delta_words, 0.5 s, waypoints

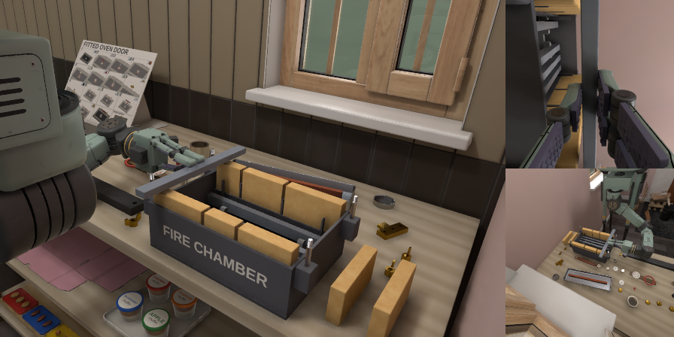R -107 326 728, 82 1 -57, 1 -100 -1, 14. Base. Camera 463, 2 41 91, 100 -6 0

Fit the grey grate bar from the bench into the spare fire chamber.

R left 1 up 30 tipaway 12 tipleft 16 close 14 B500500500
